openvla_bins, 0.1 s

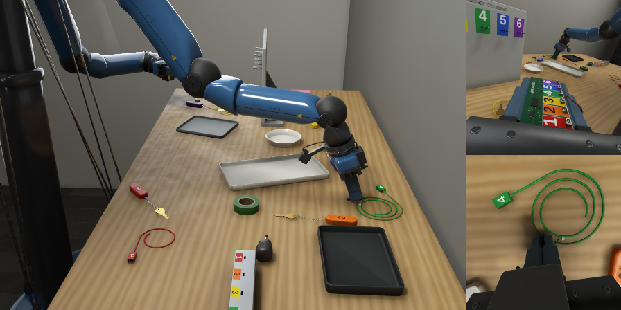R 297 94 1217, 35 85 40, 1 42 -91, 6. L -171 -289 1761, 70 30 -65, -72 30 -63, 37. Base. Camera 617, -1 -91 -42

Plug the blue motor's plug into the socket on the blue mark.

128 126 127 128 128 128 17 128 128 128 128 128 128 70 128 128 128
